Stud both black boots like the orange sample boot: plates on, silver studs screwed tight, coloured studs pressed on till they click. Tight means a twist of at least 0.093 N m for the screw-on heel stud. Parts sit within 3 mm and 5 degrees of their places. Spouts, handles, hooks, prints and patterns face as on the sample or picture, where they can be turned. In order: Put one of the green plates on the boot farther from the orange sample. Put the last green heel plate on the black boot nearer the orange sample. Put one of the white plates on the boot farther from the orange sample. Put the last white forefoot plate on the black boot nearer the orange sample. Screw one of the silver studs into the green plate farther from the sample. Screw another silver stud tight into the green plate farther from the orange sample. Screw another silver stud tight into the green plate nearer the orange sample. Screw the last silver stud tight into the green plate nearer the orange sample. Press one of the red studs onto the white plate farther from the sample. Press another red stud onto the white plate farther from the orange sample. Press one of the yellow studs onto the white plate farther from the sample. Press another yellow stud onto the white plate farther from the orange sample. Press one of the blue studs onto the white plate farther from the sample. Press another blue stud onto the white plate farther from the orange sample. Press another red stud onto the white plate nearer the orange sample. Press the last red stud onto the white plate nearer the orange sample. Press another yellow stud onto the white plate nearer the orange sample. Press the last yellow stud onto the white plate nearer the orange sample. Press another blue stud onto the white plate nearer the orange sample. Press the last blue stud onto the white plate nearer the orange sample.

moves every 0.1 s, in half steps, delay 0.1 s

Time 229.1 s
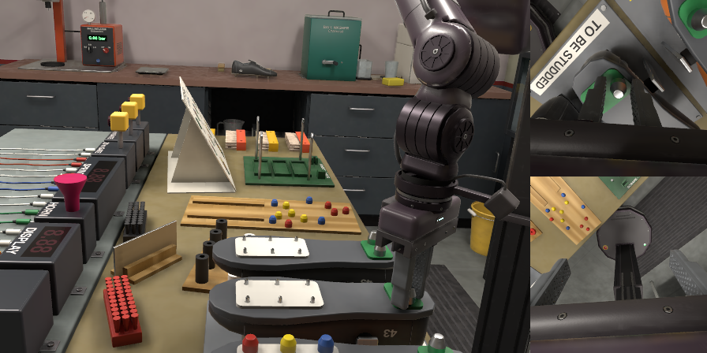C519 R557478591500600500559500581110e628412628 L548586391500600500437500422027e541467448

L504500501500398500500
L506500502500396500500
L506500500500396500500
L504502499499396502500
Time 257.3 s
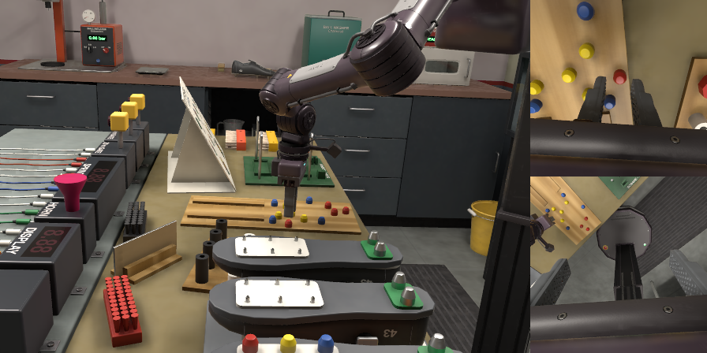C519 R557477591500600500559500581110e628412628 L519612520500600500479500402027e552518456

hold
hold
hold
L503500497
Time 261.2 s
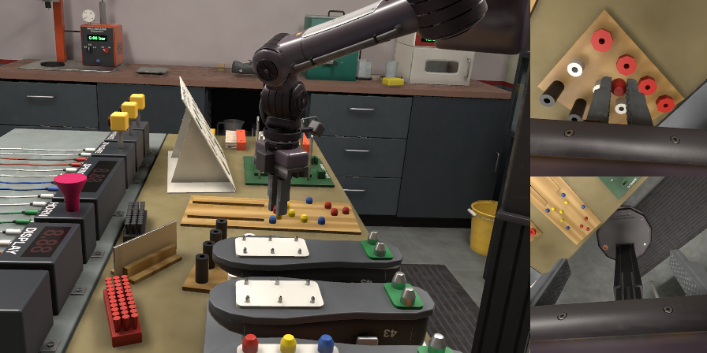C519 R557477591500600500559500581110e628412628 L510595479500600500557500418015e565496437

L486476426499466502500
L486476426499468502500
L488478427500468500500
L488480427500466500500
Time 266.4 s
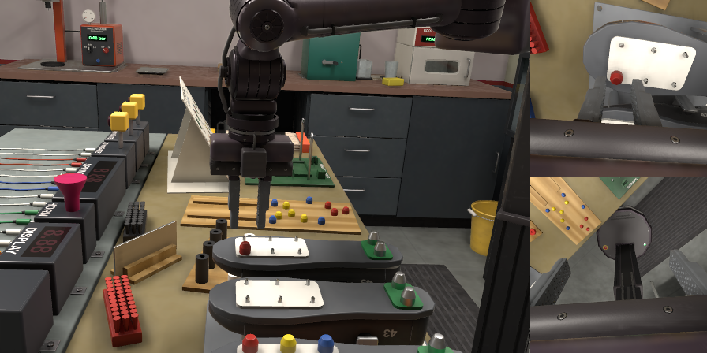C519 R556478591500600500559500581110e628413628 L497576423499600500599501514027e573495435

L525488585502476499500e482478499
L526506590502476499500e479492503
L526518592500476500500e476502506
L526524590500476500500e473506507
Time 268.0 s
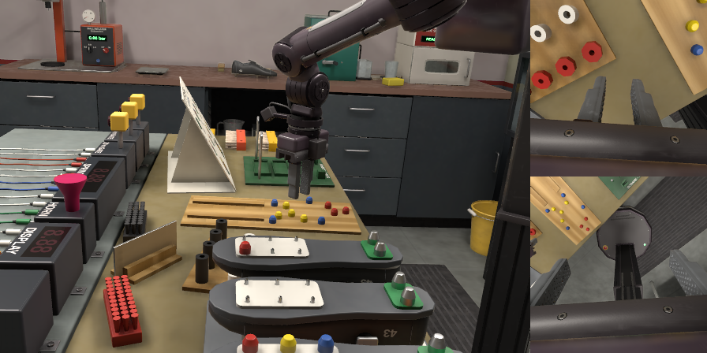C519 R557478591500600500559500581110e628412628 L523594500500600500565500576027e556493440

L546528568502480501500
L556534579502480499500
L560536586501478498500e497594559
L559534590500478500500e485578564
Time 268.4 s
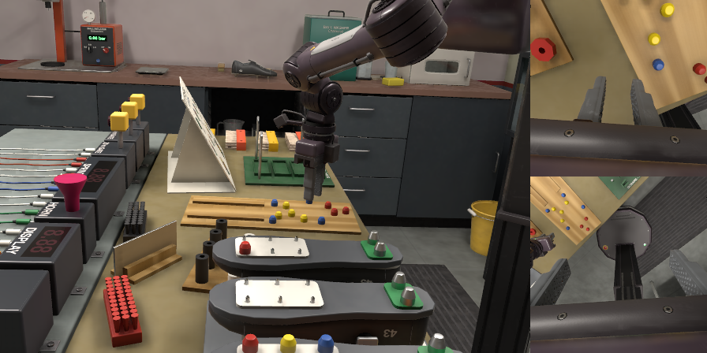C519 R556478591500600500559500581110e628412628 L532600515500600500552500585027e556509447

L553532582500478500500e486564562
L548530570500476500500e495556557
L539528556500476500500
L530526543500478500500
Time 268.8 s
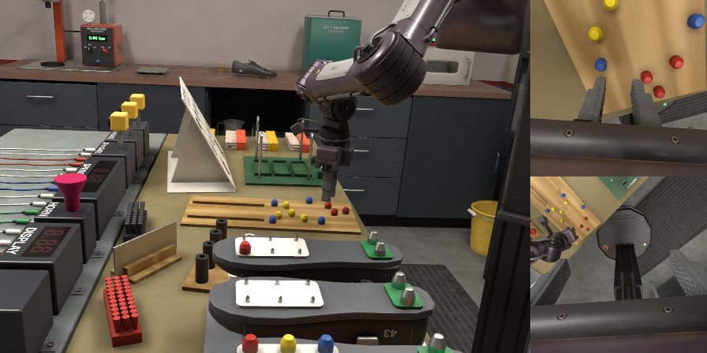C519 R556478591500600500559500581110e628412628 L543607533500600500536500593027e554524460

L521520528500482500500
L515516514500486500500
L507510506502492501500
hold
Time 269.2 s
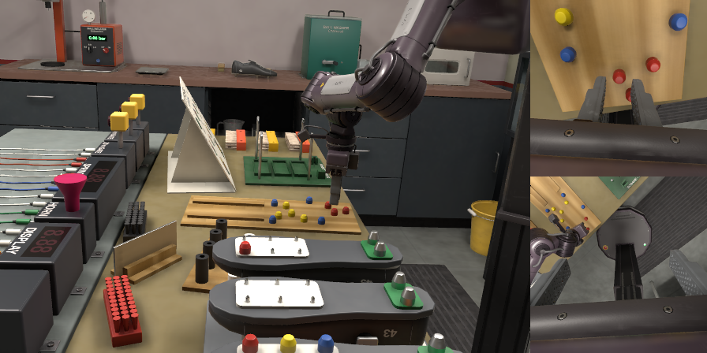C519 R557477591500600500559500581110e628412628 L547612540500600500522501598027e557531467

L502502501500500500500
hold
hold
L504506499
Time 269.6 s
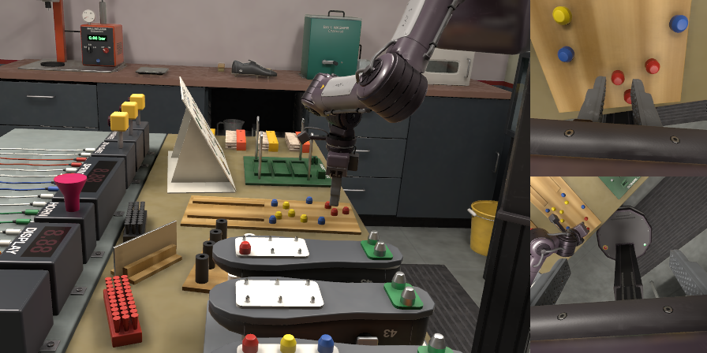C519 R556478591500600500559500581110e628412628 L547612540500600500521500598027e558531466

L504514499
L504524499
L504530499
L504528499
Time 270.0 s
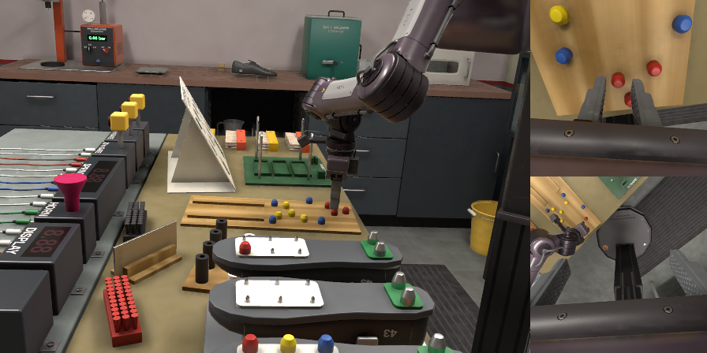C519 R557478591500600500559500581110e628412628 L547615540500600500521500598027e558531466

L504520501
L504510501
hold
hold
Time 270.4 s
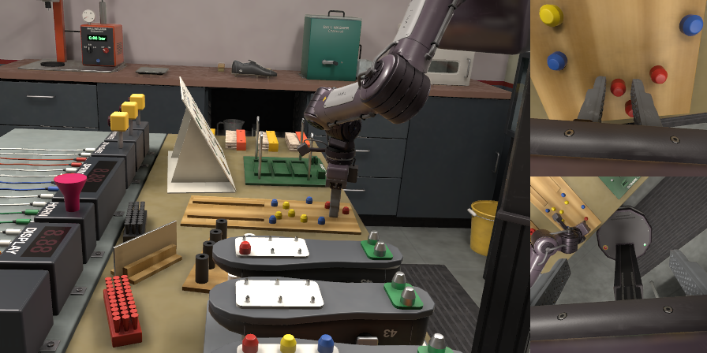C519 R556478591500600500559500581110e628412628 L547620540500600500521500598027e559532466

L502502501500500500473
hold
hold
hold
hold
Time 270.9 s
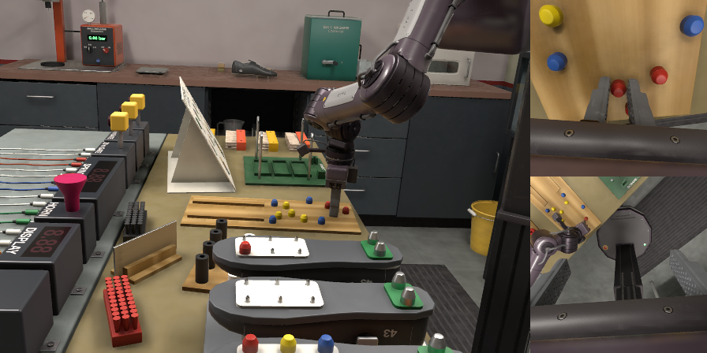C519 R557478591500600500559500581110e628412628 L547620540500600500521500598016e559532466

hold
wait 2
L502490494
L496480484
L489476470
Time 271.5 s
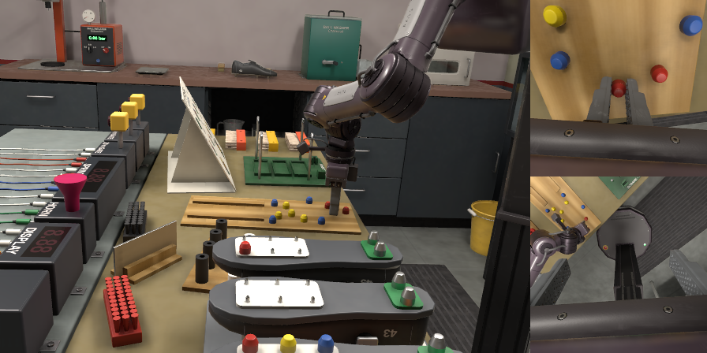C519 R557478591500600500559500581110e628412628 L547618539500600500521500598015e559531466

L483472456
L474468441
L467466427
L464466418
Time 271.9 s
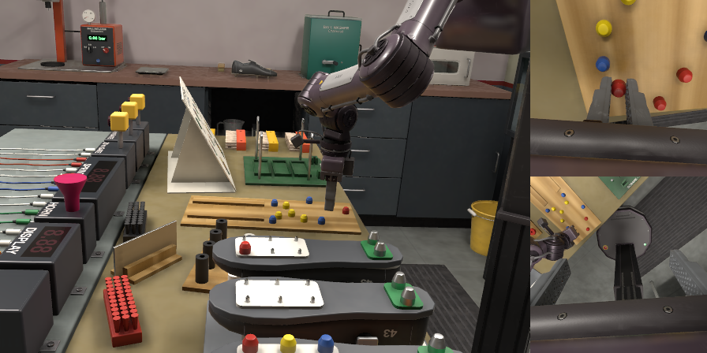C519 R557478591500600500559500581110e628412628 L542611528500600500521500598015e556523458

L463466414
L461466413
L461468413
L462470416
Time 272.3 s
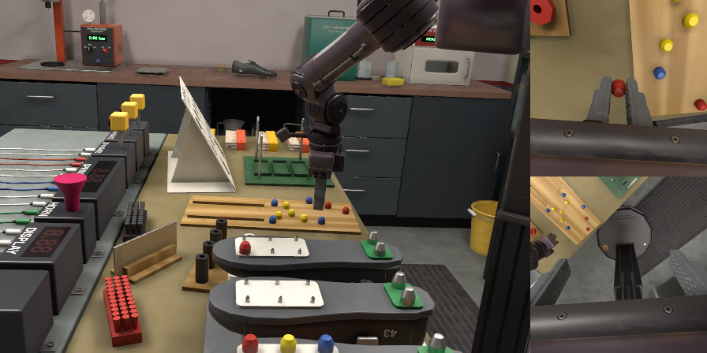C519 R556478591500600500559500581110e628412628 L533603509500600500521500598015e551501446

L464472424e435352528
L461470421e447362544
L457468412
L455466410
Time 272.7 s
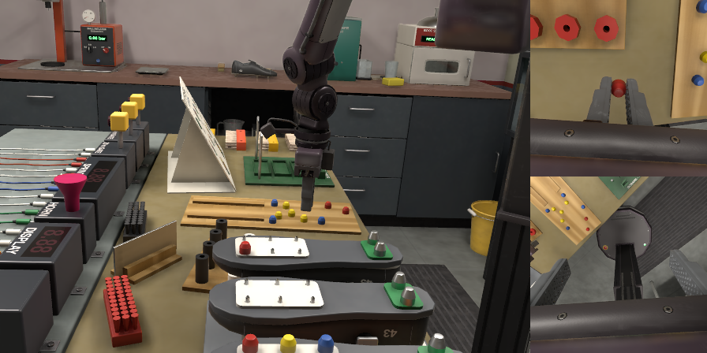C519 R556478591500600500559500581110e628412628 L524597491500600500521500598015e538467451

L460468409
L460472407
L462474407
L462474409
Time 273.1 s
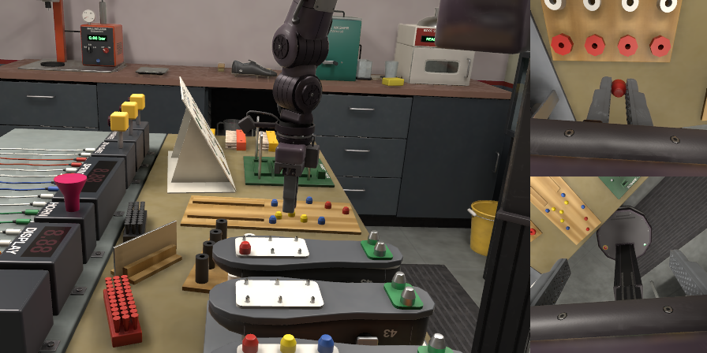C519 R557477591500600500559500581110e628412628 L514590471500600500521500598015e537449457

L461474411e498496506
L461476411e495506503
L461478411e495516495
L464482416e494526490
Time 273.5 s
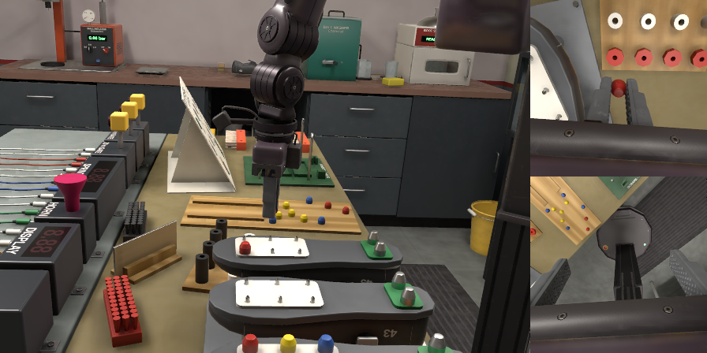C519 R556478591500600500559500581110e628413628 L505585450500600500521500598015e539444459

L468486425e492532490
L475492438
L482498450
L490504468
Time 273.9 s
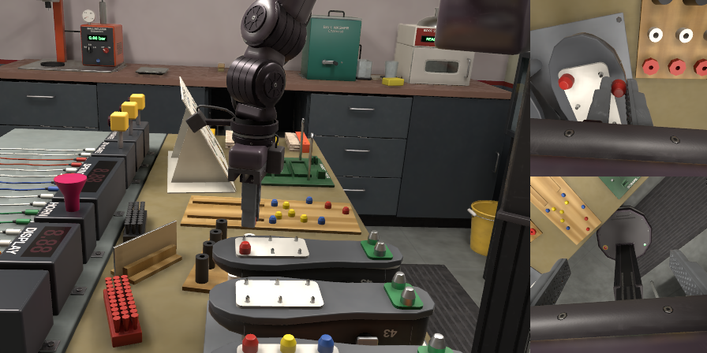C519 R556477591500600500559500581110e628413628 L497582434500600501521499598015e539446457

L498508485
L502506494498502501500
hold
hold
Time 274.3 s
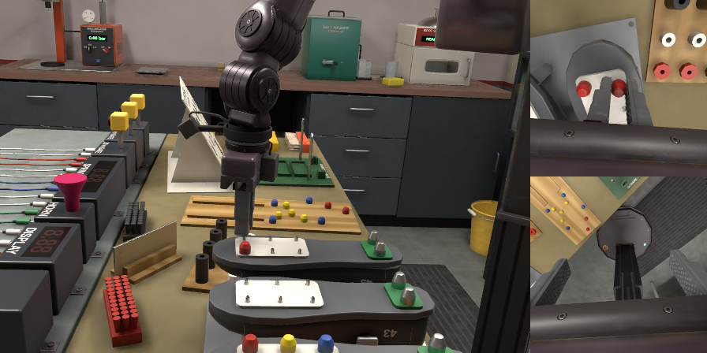C519 R556478591500600500559500581110e628413628 L495584431500600500521500598015e538449456

hold
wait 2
L506504502
L506508502
L506508502
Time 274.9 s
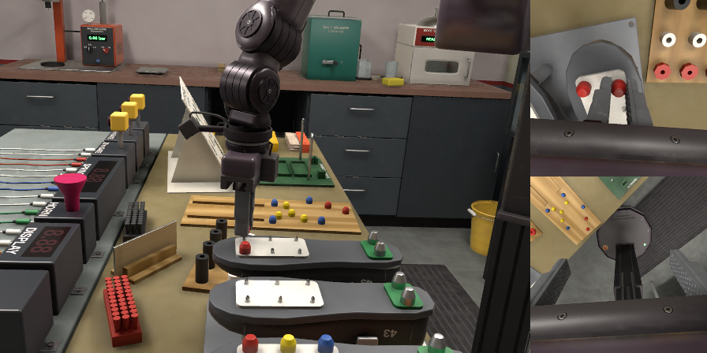C519 R557478591500600500559500581110e628413628 L495584431500600500521500598015e538450456

L506508502
L506512502
L506516502
hold
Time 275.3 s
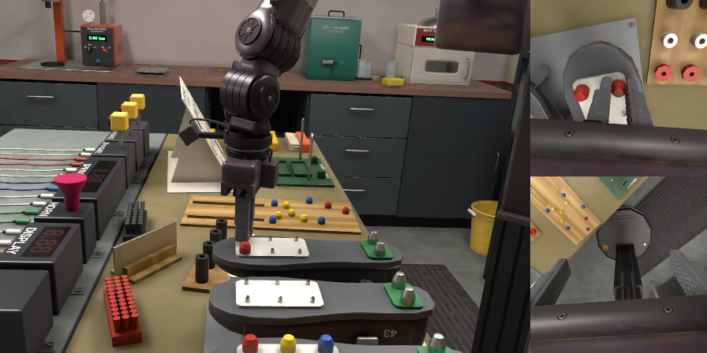C519 R556478591500600500559500581110e628413628 L496587431500600500521500598015e538452455

L506508502
hold
hold
L506502502
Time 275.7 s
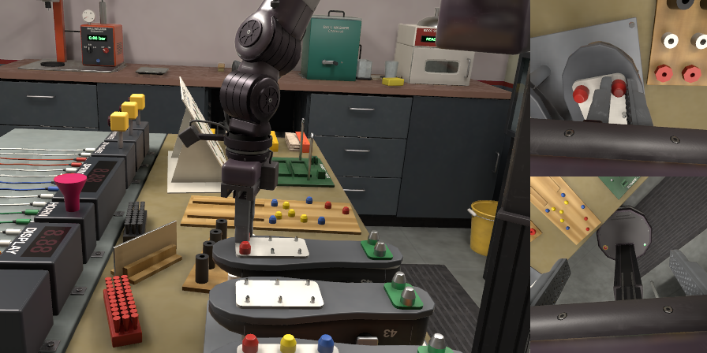C519 R557477591500600500559500581110e628413628 L496587431500600500521500598015e538453455

L506496502
hold
L506496502500500500500
hold
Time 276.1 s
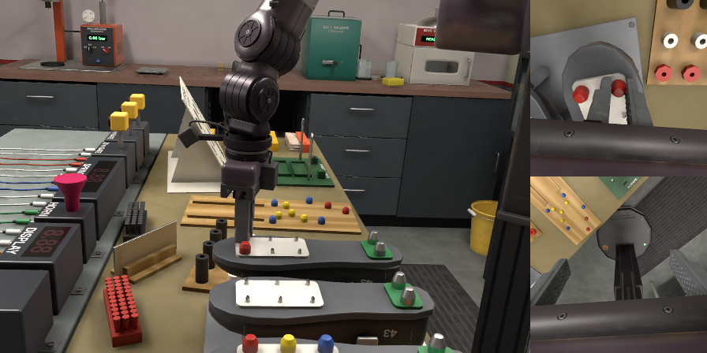C519 R556478591500600500559500581110e628413628 L496587431500600500521500598015e538452455

hold
L506496502500502500512
hold
hold
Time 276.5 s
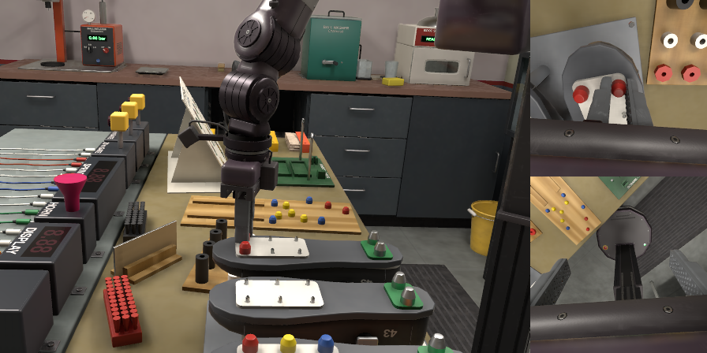C519 R556477591500600500559500581110e628413628 L496587431500600500521500598015e538452455

hold
hold
hold
hold
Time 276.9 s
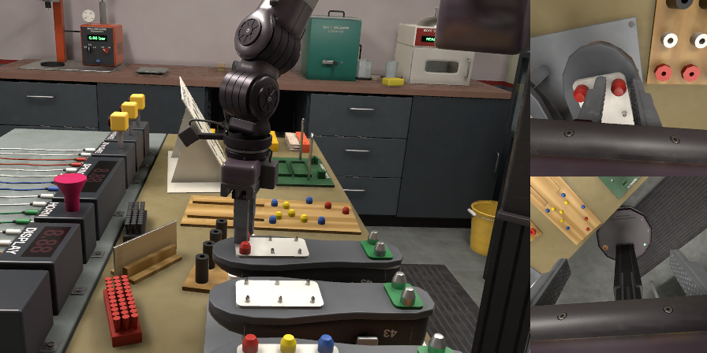C519 R557477591500600500559500581110e628413628 L496586431500600500521500598027e538452455

hold
Le504526485
Le510532476
Le509530480
Le507532481
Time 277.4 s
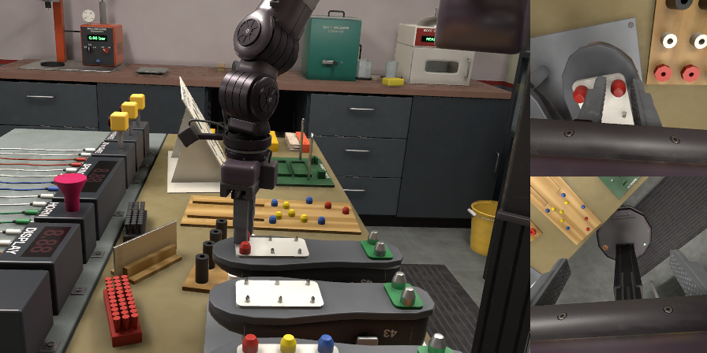C519 R556478591500600500559500581110e628412628 L495587431500600500521500598027e540453452

L506490502
L503478503
L507464506
L510450515
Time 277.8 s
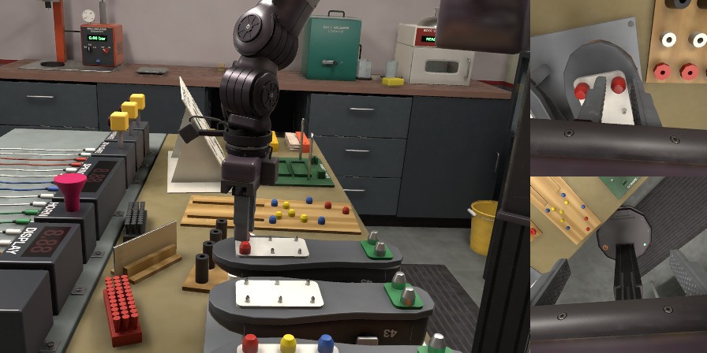C519 R557478591500600500559500581110e628412629 L496584431500600500521500598027e542451451

L516446533
L524448558
L532464581
L537488595
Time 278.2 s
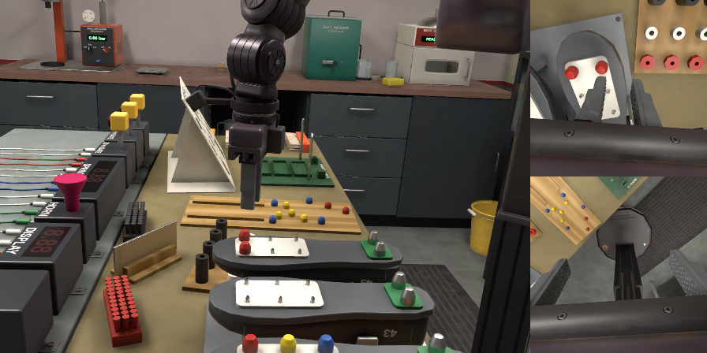C519 R556478591500600500559500581110e628412629 L498573439500600500521500598027e546440454

L538510599
L537522596
L537532596
L539536595
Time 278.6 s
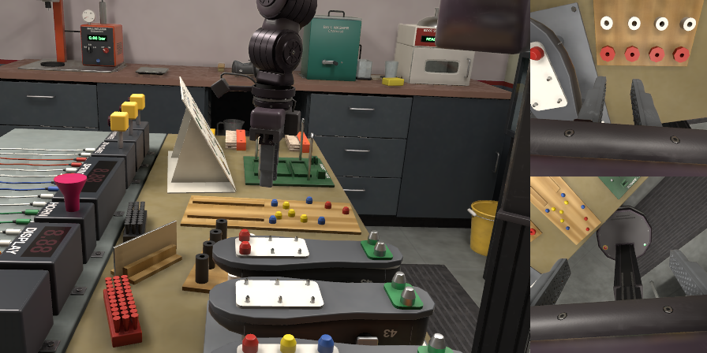C519 R557478591500600500559500581110e628412628 L505574460500600500521500598027e548438455

L539538595e470562488
L537542595e466580487
L538544593
L538546593
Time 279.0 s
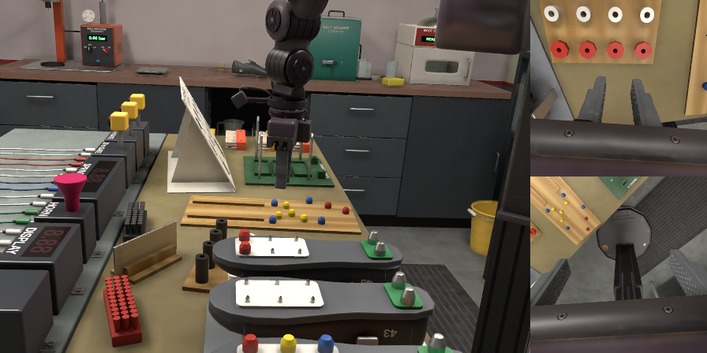C519 R557478591500600500559500581110e628412628 L513582482500600500521500598027e542448453

L534548590
L535550588
L535550586e527688493
L535552588
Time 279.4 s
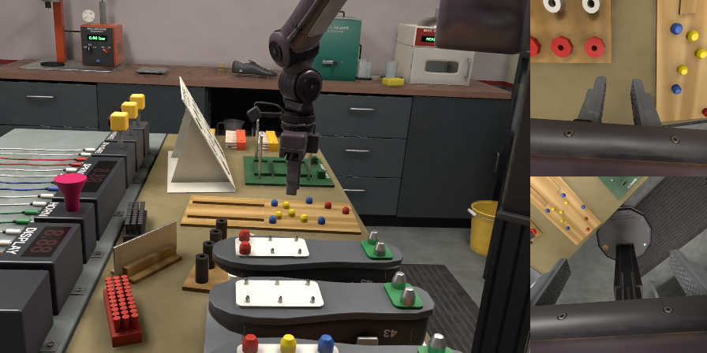C519 R556478591500600500559500581110e628412628 L519593503500600500521500598027e542478447

L534552590
L533548579500502500500
L526544565
L520540549
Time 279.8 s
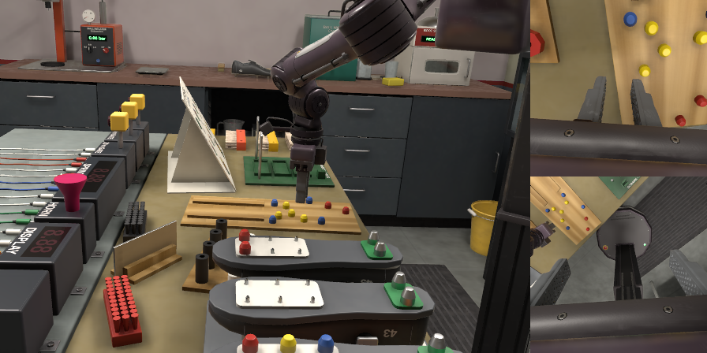C519 R557478591500600500559500581110e628412628 L526604521500600500522500598027e546509453

L513532528
L509522513
L505512503
L504506501
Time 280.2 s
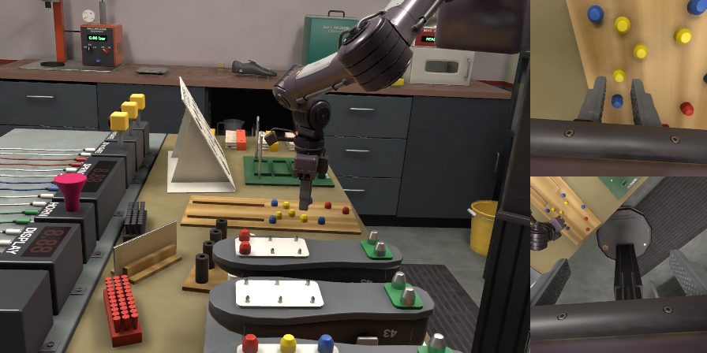C519 R556478591500600500559500581110e628412628 L528611528500600500522500598027e548518459

hold
hold
hold
L502508499
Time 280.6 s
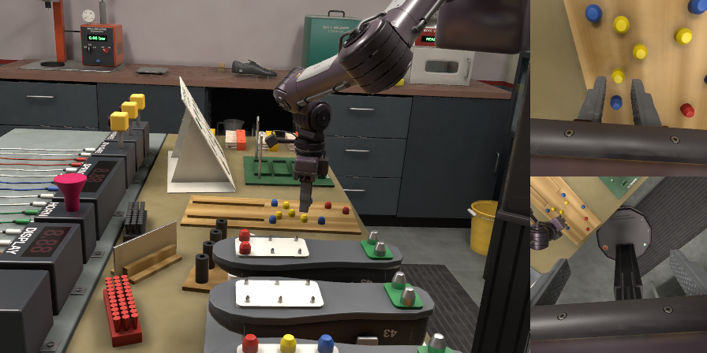C519 R557478591500600500559500581110e628412628 L528612528500600500522500598027e548518459

L502518499
L502528499
L502532499
L504526501
